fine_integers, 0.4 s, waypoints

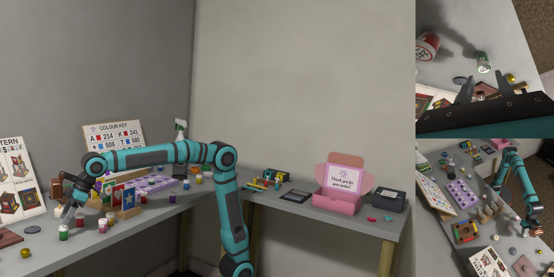R 230 775 1020, 10 45 -89, -98 22 0, 46. Camera -1062 1256 1609, 73 -65 -19, -66 -75 7
23042,77534,102027,-17088,21382,4142,4642

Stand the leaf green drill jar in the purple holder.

22935,77608,99088,-17127,21360,4251,4643
